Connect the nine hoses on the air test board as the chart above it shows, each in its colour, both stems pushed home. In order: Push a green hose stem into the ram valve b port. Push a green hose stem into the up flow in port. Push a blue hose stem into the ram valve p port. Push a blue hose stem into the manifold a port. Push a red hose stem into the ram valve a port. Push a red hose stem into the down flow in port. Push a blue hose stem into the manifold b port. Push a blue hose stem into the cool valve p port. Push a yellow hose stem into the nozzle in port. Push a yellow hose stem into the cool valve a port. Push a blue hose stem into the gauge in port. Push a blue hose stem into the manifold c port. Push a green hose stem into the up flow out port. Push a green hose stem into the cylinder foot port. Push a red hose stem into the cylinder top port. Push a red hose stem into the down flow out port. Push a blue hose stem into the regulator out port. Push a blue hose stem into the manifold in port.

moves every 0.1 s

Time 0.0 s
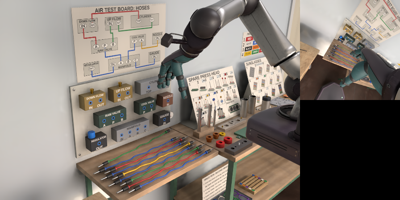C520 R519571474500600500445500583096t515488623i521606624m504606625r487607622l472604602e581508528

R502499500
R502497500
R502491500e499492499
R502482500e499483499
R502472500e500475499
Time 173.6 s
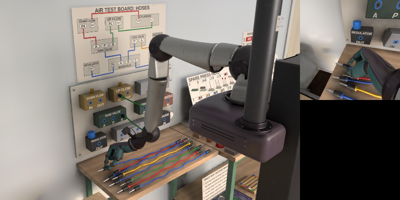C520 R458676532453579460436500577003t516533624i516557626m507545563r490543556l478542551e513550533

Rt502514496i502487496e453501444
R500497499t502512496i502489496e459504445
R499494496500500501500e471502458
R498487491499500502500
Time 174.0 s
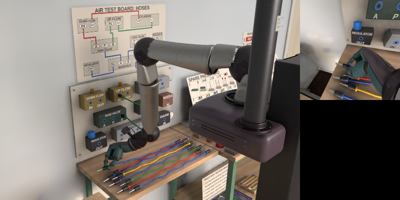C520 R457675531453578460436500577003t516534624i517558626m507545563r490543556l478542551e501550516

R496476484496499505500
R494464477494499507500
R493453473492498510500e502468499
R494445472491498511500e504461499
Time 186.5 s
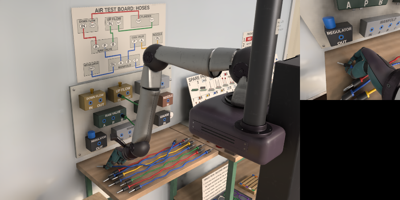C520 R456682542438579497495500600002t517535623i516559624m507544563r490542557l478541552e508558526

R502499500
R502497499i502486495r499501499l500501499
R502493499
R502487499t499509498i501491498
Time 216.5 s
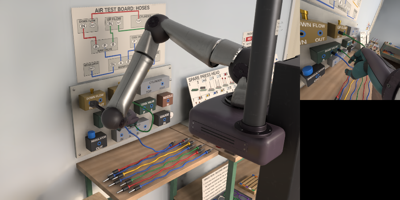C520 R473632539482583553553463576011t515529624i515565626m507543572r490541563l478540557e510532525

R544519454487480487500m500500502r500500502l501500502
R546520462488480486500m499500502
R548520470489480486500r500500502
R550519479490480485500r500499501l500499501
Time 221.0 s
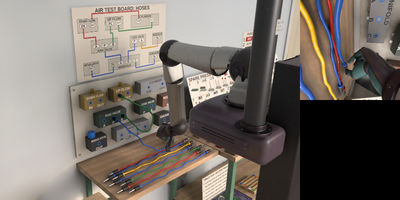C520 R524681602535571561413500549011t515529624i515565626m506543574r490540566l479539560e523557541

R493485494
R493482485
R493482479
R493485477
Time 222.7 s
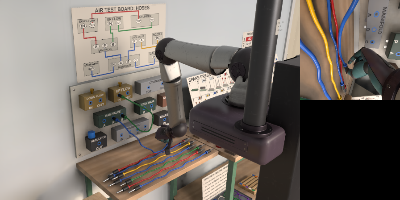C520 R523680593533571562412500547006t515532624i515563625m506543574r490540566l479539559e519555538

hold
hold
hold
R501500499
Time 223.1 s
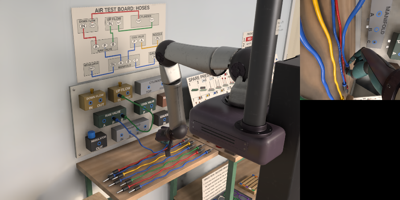C520 R523682593533571562412500547008t515530624i515563626m506543574r490540566l479539560e519556538

hold
hold
Rt500502500i500497500
Rt500505500i500495500
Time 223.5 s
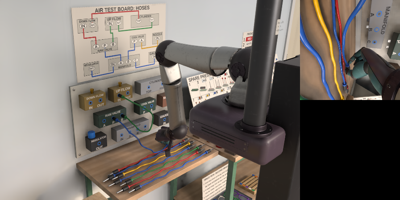C520 R523682593533571562412500547008t515531624i515563626m506543574r490540566l479539560e519556538

Ri500494500
Rt500505500i501494500
Rt501504499i501494498
Rt501511496i502488495m500500497r500501498l500500498
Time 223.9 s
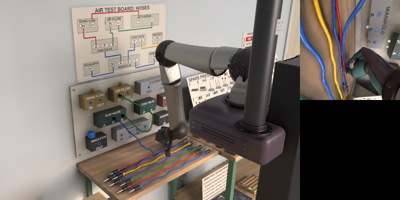C520 R523682592533571562412500547003t515533625i516559626m506543574r490540566l479539560e519556538

Rt502518493i503482492r500500497
Rt502519493m500500497l501500497
Rt502519493m500500497r500500497
Rt502515495i503486495m500500497r500500497l501501497
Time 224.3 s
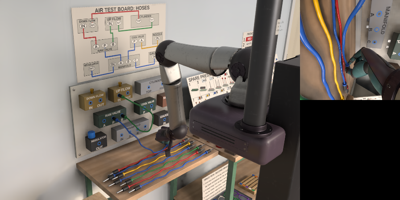C520 R523682593533571562412500547002t515534624i516558625m507544571r490540563l479539557e519556538

Rt501509497i501492497m500500497
Rt501508498i501493498m500500497r500500497l500500498
Rm500500497l500500498
Rm500500497r500501497l500500498
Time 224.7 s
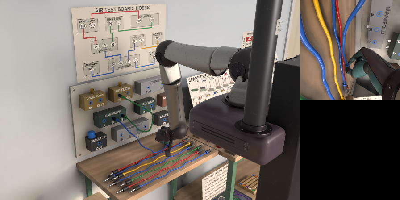C520 R523682593533571562412500547003t515533624i516559625m507544566r490540559l479540554e519556538

R501497500m500500497l500501498
R501495499
R501489499
R502485498m500501499r499501499l500501499
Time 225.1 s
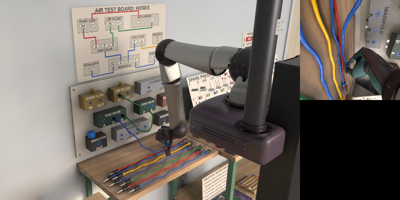C520 R523680592533571562412500547003t515534624i516559625m507544564r490541557l479541552e519555538

R502483498
R502485498
R502489499r500501499
hold
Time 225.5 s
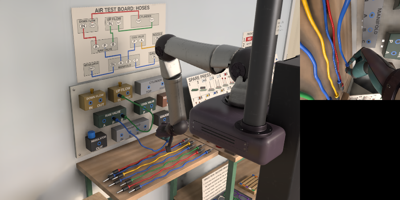C520 R523676592533571562412500547003t515534624i516559625m507545563r490542556l478542551e519551538

hold
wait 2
R499499496500498501500t501510497i501491497r500501500
R495498492500496501500i501490497
R489496484500491501500i502490497m500500499e499497499
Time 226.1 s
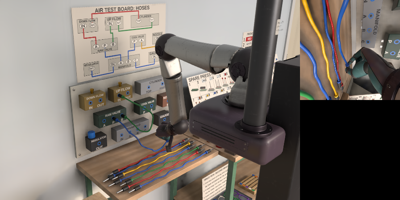C520 R523675591532571563411500546003t515534624i516559625m507545563r490543556l478542551e519550538

R482493477501486502500
R477492473501481502500
R474491471500477503500t501511497
R474490473500475503500t501512496i501489496
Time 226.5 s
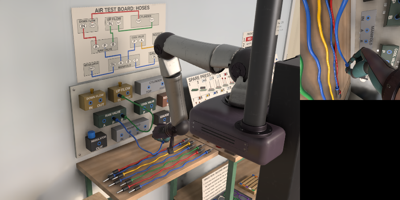C520 R516673584520571568405498530003t515534624i516558626m507545562r490543556l478542551e518549536

R476490475500475504500t502514495i502487495
R478490478499475504500t502516494i502485494
R480490480499475503500t502518493i503483493
R481490482499474503500t502520492i503481492
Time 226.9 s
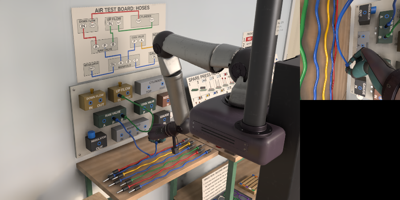C520 R508670577499572570400495504002t515534624i516558625m507545562r490543556l478542551e517547536

R483490483499474503500t503522492i504479491
R484490485498474503500
R486489487498475503500
R486488488498475503500
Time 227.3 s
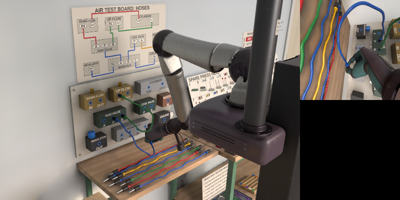C520 R502668572478572566403492477002t515534624i516558625m507545562r490543556l478542551e517546535

R487487489498475503500
R487487490498475503500t502515495i502485495l500500499
R487487491498475502500t502513496i502487496
R485487493498476502500t502516495i503485495
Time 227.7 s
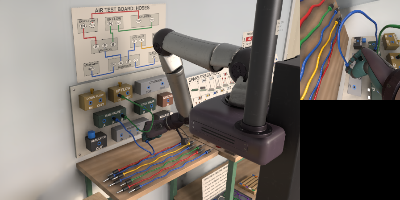C520 R497664569460572556413489452002t515534624i516558626m507545562r490543556l478542551e517545535

R484488495498478501500t501510497i501490496
R482489500498483501500
R483492505498489501500
R486495508499494501500i502490497
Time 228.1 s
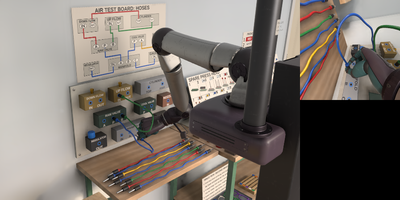C520 R491661568449573546424487436003t515534624i516559625m507545562r490543556l478542551e516545535

R490497508
hold
hold
hold
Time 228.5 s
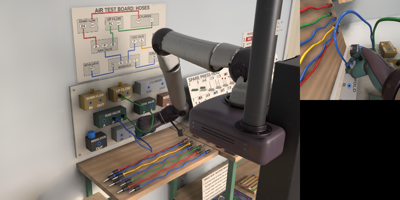C520 R488660570447573544426486434003t515534624i516559626m507545562r490543556l478542551e516545535

hold
R499499503499499499500
R497498506
R495497510498499498500
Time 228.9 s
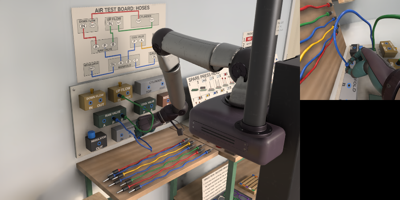C520 R487660570447573543426486434003t515534624i516559626m507545562r490543556l478542551e516545535

R493497511
R493498511
R494499509
R496499506
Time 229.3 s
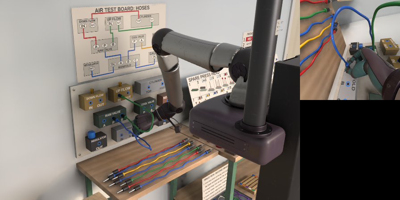C520 R485660574448575542426486434003t515534624i516559626m507545562r490543556l478542551e516545535

hold
hold
hold
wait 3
Rt502512497i502488496
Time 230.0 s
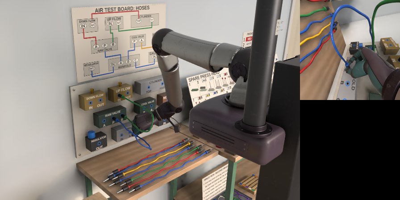C520 R484659575448575542426486434003t515534624i516559626m507545562r490543556l478542551e516545535

R500500501t502516495i502484494
R498500503
R497499505t502517494i502483493
R496499506i503483494
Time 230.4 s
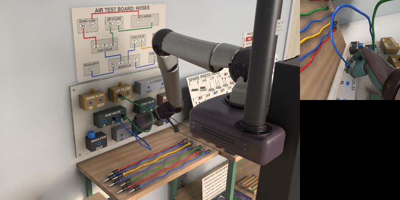C520 R484660575448575542426486434002t516534624i516558625m507545562r490543556l478542551e516546535

R495499507t502519493i503482493
Rt502522491i504479491
Rt502526490i505475489
Rt502529487i505472486
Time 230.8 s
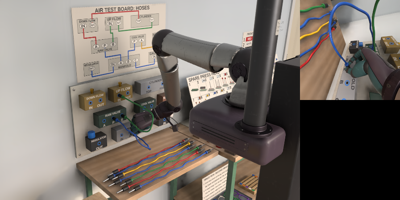C520 R483660577448575542426486434002t516535624i516558625m507545562r490543556l478542551e516546535

Rt503532485i507469484
Rt503535482i507466481
Rt503534483
Rt502526488i505473487
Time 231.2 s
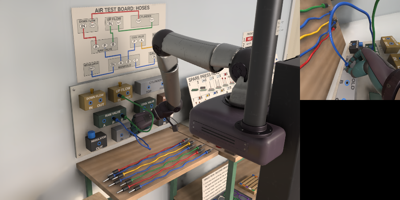C520 R483660577448575542426486434001t516536624i516558625m507545562r490543556l478542551e516546535

Rt501509497i502490497
Rt500499500i499501500
R500499501t500497500i499503500
Rt500496500i499505500
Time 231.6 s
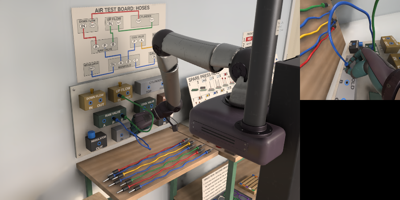C520 R482659577448575542426486434005t516533624i516561626m507545562r490543556l478542551e516546535

hold
Rm500500501
Rt499499500m500500502r500500503l500499501
Rt499499500m500499507r500498506l501498505
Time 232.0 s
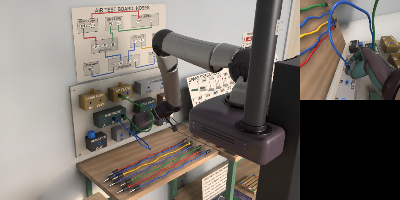C520 R482660577448575542426486434009t516530624i515564626m507545564r490543558l478541551e516546535

R502500498502500502500m500499505r500498504l501497505
R503501496503501503500m499499507r500498506l501499506
R504502494505501504500m499500505
R504502494505501505500m500500505r500498503
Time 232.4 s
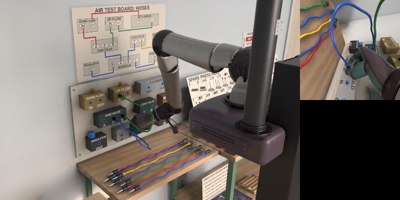C520 R483660576447572545426486434009t515530624i516564626m506543572r490541564l479539558e516547535

R503502495504501504500m500500502r500500502l500500502
Rm500500502
hold
R501499500501500500500
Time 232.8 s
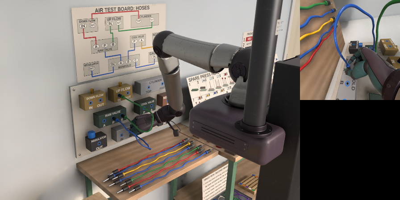C520 R483660575445569547426486434009t515530624i516564626m506543574r490541566l478539559e517547536

R501499500
hold
Rt499504501i500494500
hold
Rt500505500i501493500
Rt500501500i500495500
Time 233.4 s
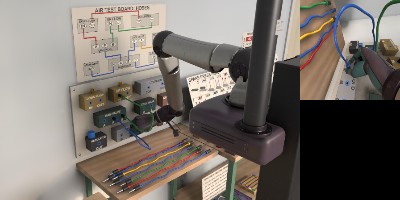C520 R483660575445569547426486434004t515532625i516560626m506543574r490541566l478539559e517547536

Rt502516495i503485495m500500499r500500499l501500499
Rt503530488i505472486m500500497r500500497l501500497
Rt505540479i508463477
Rm500500497r500500497
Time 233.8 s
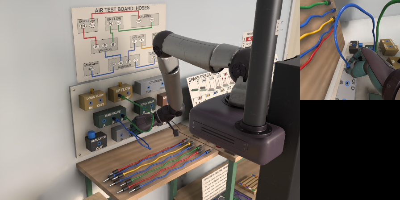C520 R483660576445569547426486434001t515534625i517557626m506543572r490540563l479539557e517547536

Rt505539479i507464478m500500497r500500497l500500498
Rt505532485i506469484m500500497l500500498
Rt503524490i504476489m500500497r500500497l500501498
R500499501t503519493i503481492m500500497r500500497l501501498
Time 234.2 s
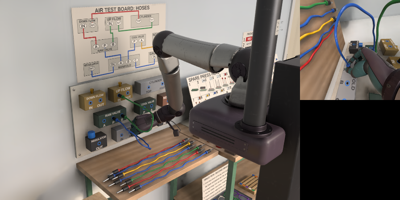C520 R483660576445569547426486434001t515534624i516558626m506544568r490540560l479540554e517547536

R499498504m500500497l500501498
R497498507m500500497r500501497l500501498
R496497509t503521492i504479491m500500497l500501498
R493498512t503525490i505475489
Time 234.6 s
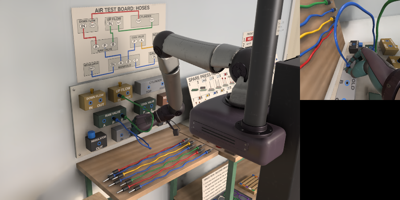C520 R483660576445569547426486434002t516534624i516558626m506544564r490541557l479541552e517548536

R491498513t502529488i505472486m500501498r499501499l500501499
R490499514t501532486i506468484
R492498512t500535484i507465481r499502499
R493497511t500537481i507462478
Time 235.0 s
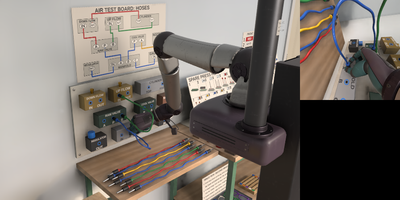C520 R481660578445570547426486434001t519535624i517558626m506545563r490542556l478542551e517548536

Rt502538480
R497498507
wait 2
R500498503t501529487i506470485
R501497502t500510497i502489497
R503496500t500499500i500501500
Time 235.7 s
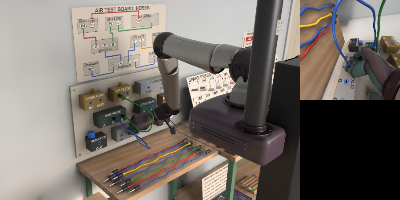C520 R480660579445569547426486434001t519535624i516558626m506545563r490543556l478542551e517549536

R506493498t500497500i500503500
R512487492t499495499i499504499
R520481484t497494500i499505499m500498503r500498504l501498503
R529481473t497496500i499504499m500497505r500499504l500499503
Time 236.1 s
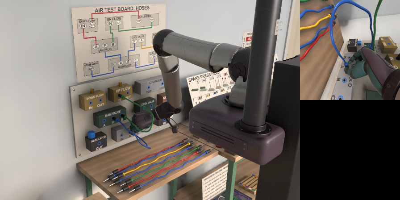C520 R483657578445569547426486434008t518531624i516563626m506544564r490542557l478542551e517545536

R538485463i499502500m500499507r500498507l500499504
R546492454t498500500l500499502
R551497448i500499500m500500504r500500504l501497504
R553503444499500500500m500500502r500500502l501498503
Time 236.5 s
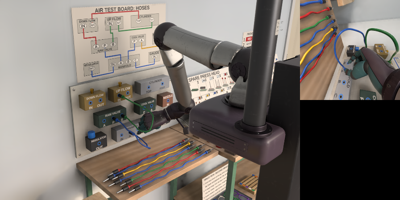C520 R495654566445569548426487434011t515529624i515566626m507543570r490541563l478539556e518540535

R550506441498501499500m500500502r500500502l501500504
R542509438496505497500i500499500m500500502l500500502e499510501
R532511438492509494500m500500502r500500501l500500501e495508497
R519510443489514491500m500501502r500500501e490502491
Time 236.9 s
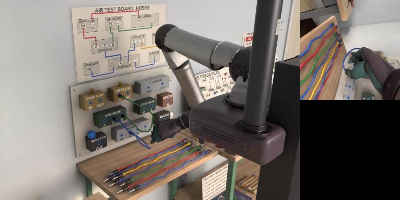C520 R509656548449572547423486438010t515529624i515565626m507542573r490540565l478539559e518542536

R508509450486516489500
R498507457485518489500
R491506461484519489500
R485506464483519490500
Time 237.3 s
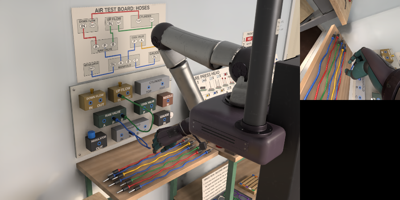C520 R511659533466583544412488455010t515529624i515565626m507543574r490540566l478539559e515539533

R481506466482519491500
R477506468482519492500
R474506470481519493500
R471506474481519494500
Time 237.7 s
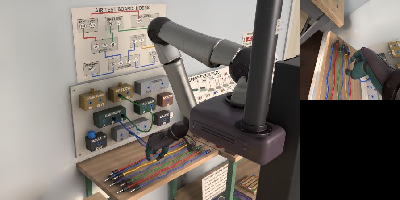C520 R505662523482593532404490476010t515529624i515565626m507543574r490540566l478539559e512534528

R469507478481519496500
R467507482481519497500
R466508485481519498500
R465508489480519498500
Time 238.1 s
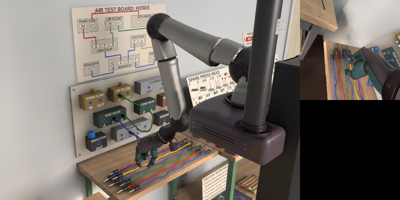C520 R495665516491598515400491498010t515529624i515565626m507543574r490540566l478539559e511531527

R465508492480519499500
R464508496480519501500
R465509499480519502500
R466509502481519503500
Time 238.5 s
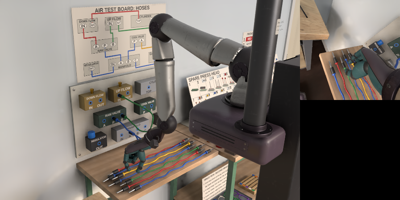C520 R484668513493600496402494519010t515529624i515565626m507543574r490540566l478539559e514532530

R467509504481519504500
R469508507481519505500
R471508509481519506500
R474507512482519507500
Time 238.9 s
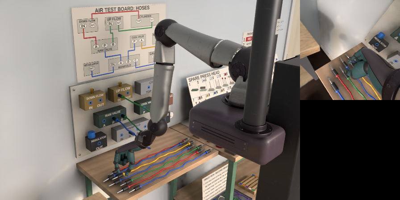C520 R474671514486597478408496540010t515529624i515565626m507543574r490540566l478539559e519538536

R478507514482519508500
R483505518483519509500
R488504523483519510500
R494503530484519511500
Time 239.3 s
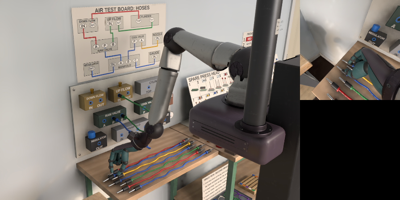C520 R467673518473589464418498558010t515529624i515565626m507543574r490540566l478539559e529547544

R500504536485518511500
R504503539489514509500
R506503537492510507500
R505501527495506504500
